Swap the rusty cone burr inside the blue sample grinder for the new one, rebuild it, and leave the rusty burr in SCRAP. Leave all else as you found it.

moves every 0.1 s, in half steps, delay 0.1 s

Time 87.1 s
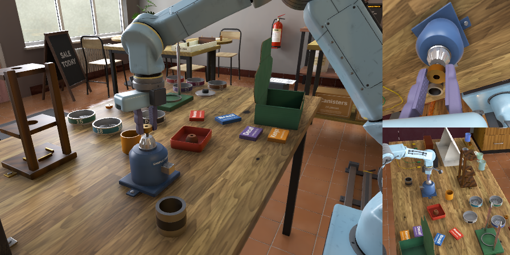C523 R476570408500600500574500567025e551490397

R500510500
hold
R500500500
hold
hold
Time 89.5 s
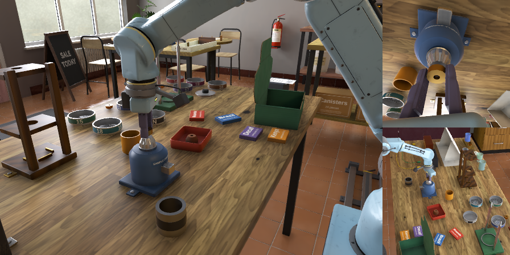C523 R472571403500600501475501403025e544488379

R492502504496612499500
R494504504496612499500
R494504506496616499500
R497504508496616499500
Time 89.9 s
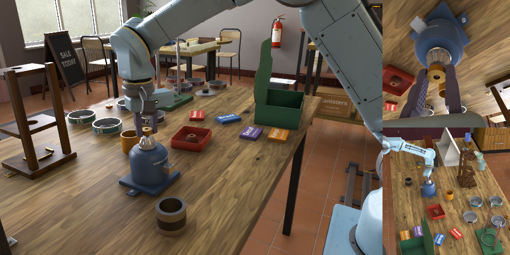C523 R471571404500600501411500454025e540490374

R499504508498618499500
R501504509498616499500
R504504508498616499500
R506504506498616499500
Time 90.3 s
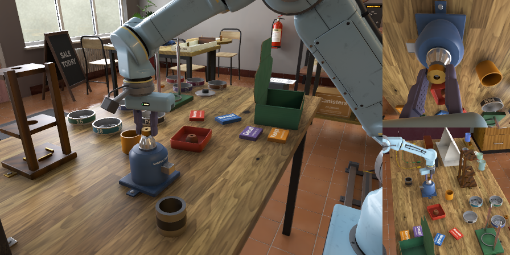C523 R471571407500600501408500539025e537492369

R507504505498616499500
R509504503498616499500
R510506501498618499500
R511506499498618499500
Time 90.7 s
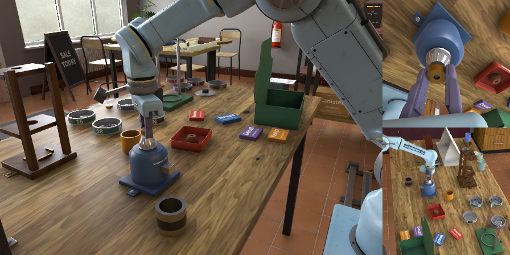C523 R473571409500600501472499596025e534493363

R510506497498614499500
R508506494498606499500
R506506494498592499500
R504506495498572499500
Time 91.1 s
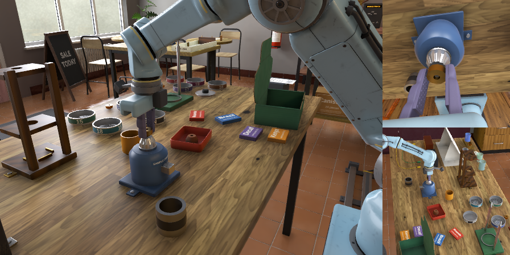C523 R475571409500600501550499587025e531496355

R501506496498550499500
R501506498498526499500
hold
hold
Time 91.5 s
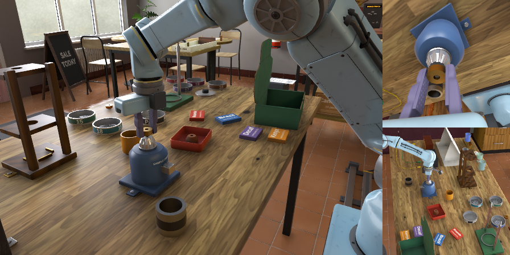C523 R476571408500600501574499567025e529498350

R500500500500500500500
hold
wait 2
R500500500500498500511
hold
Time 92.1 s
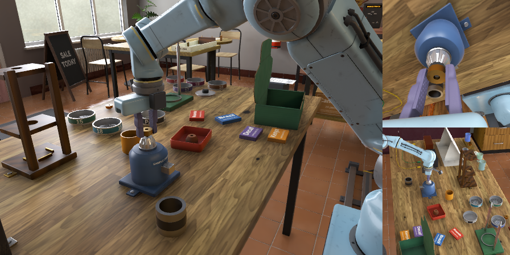C523 R476571408500600501575499566025e530498350

R500500500500500500500
hold
R500502500500498500500
R501504503500488500500
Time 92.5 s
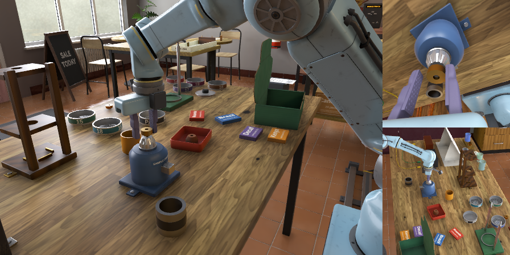C523 R476571408500600501574499567036e530498350

R502504507498472499500
R499502510497446501500
R493500508499422502500
R485500506501404503500
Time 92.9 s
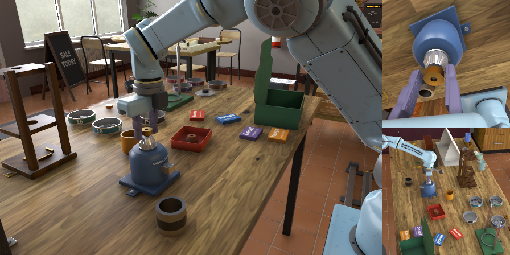C523 R476571409500600500558500581036e530497354

R482500502502392501500
R483498500500386500500
R484498497500386500500
R485500495500390500500
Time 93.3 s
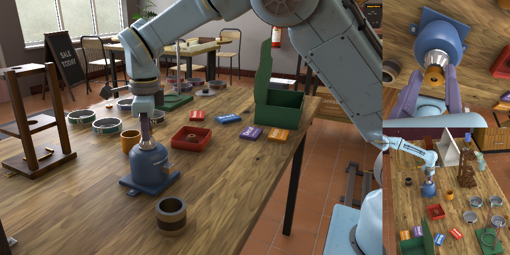C523 R473571410500600500483500599036e533494362

R486500491500388500500
R489500488499388502500
R491500484499386502500
R495500484502388501500
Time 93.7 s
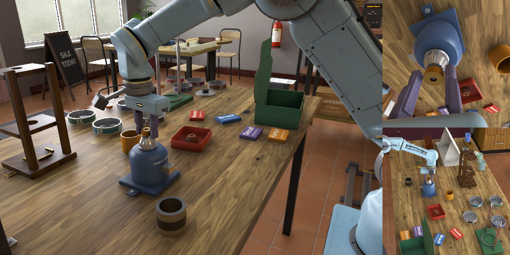C523 R470571408500600500415500553036e535493368

R498498482502388501500
R503498484500388500500
R505500485500386500500
R509500486499388502500
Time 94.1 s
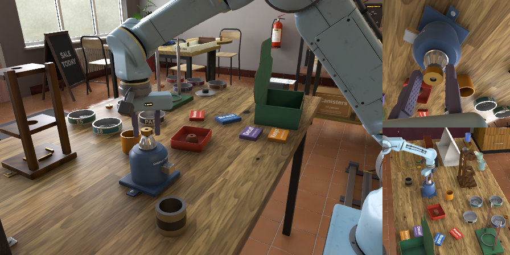C523 R469571404500600500404500471036e538491373

R512500485499388502500
R516500491502388501500
R515500493502388501500
R518498498500388500500
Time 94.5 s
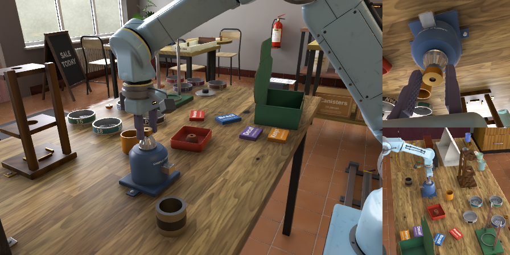C523 R472571402500600500457500410036e543489377

R516500501499390502500
R516500503499392502500
R515500505502392501500
R514500509502394501500
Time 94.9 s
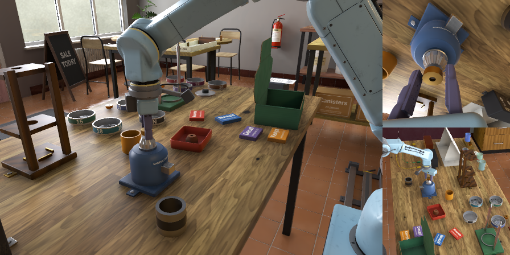C523 R475571401500600500538500408036e547487383

R513500513499394502500
R509498516499394502500
R506500515500396500500
R501500515500398500500
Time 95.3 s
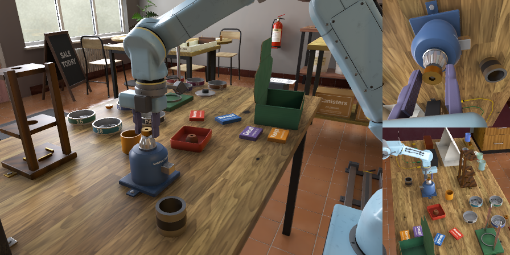C523 R478571404500600500593500463036e551487389

R497500516499398502500
R495500515501400503500
R492500510502414501500
R492500506500434500500
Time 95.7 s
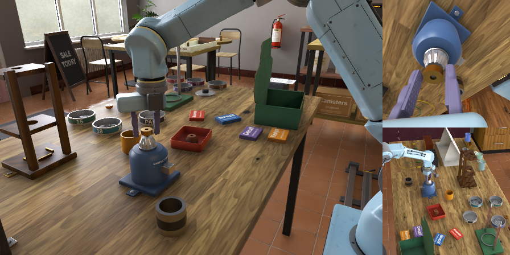C523 R477571407500600500593500538036e552489395

R493500502500460500500
R497500501500482500481
hold
hold
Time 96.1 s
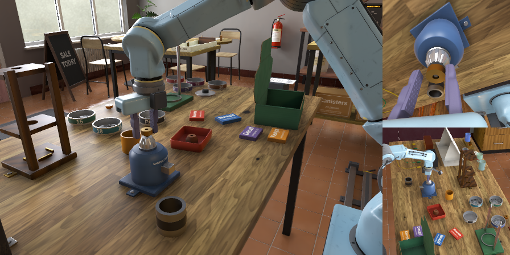C523 R476571408500600500575500566036e551491398

hold
R500500500
hold
hold
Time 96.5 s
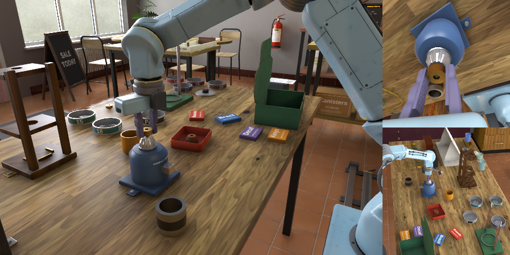C523 R476571408500600500575500567025e551491398

hold
R503500499500520500500
R503500497500542500500
R505500493500564500500
R505500491498584499500
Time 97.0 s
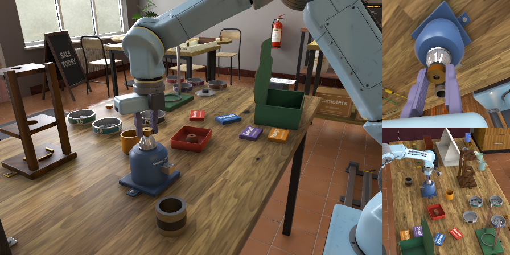C523 R476571407500600500587500549025e551490397

R503500491498596499500
R502500488499602497500
R499500489499606497500
R499500489499608497500
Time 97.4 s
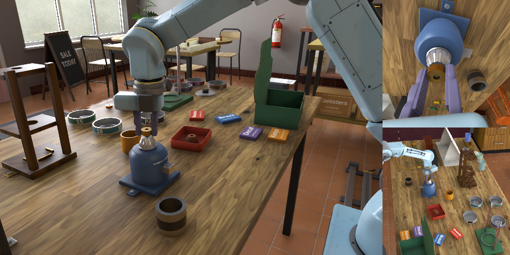C523 R476571405500600500598500480025e550488391

R497502490499608497500
R495502490499606497500
R494502492499608497500
R494502494499610497500
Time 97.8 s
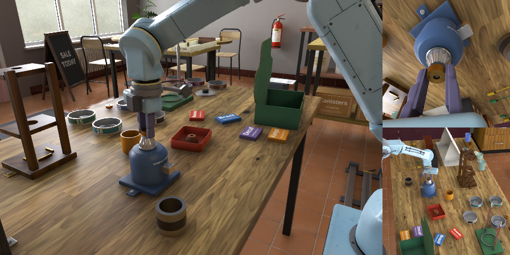C523 R475571403499600500554501416025e548488385

R493502495497610497500
R492502497497610497500
R492502499497614497500
R493502502497612497500
